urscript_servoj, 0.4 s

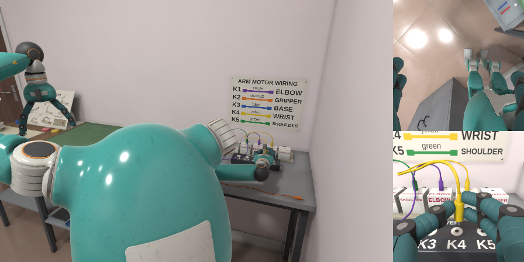R joints 63 4 128 121 47 -78 1, 291 -662 921, 71 -71 -3, -71 -71 6, 5, tips 0 -11 144, 12 10 146, -12 12 147. L joints 115 83 -61 112 -58 109 -26, 366 244 1180, 0 0 -100, 0 -100 0, 126, tips 0 75 145, 12 -74 147, -12 -74 147. Torso joints 461. Base. Camera -541 104 1453, 85 -39 -36, -42 -91 -1
servoj([1.1051, 0.0622, 2.2328, 2.1170, 0.8152, -1.3660, 0.0155]) # right
rq_move(245) # right
set_thumb([0.000, -0.011, 0.144]) # right
set_index([0.012, 0.010, 0.146]) # right
set_middle([-0.012, 0.012, 0.147]) # right
servoj([2.0066, 1.4400, -1.0599, 1.9612, -1.0174, 1.9029, -0.4624]) # left
rq_move(0) # left
set_thumb([0.000, 0.075, 0.145]) # left
set_index([0.012, -0.074, 0.147]) # left
set_middle([-0.012, -0.074, 0.147]) # left
set_torso([0.461])
set_base([0.000, 0.000, 0.0000])

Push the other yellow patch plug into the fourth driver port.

servoj([1.0582, 0.0613, 2.1955, 1.9725, 0.8902, -1.2556, -0.0943]) # right
rq_move(255) # right
set_thumb([0.000, 0.010, 0.133]) # right
set_index([0.012, -0.008, 0.138]) # right
set_middle([-0.012, -0.008, 0.138]) # right
servoj([2.0031, 1.4413, -1.0610, 1.9627, -1.0183, 1.9007, -0.4641]) # left
set_base([0.000, 0.000, -0.0005])
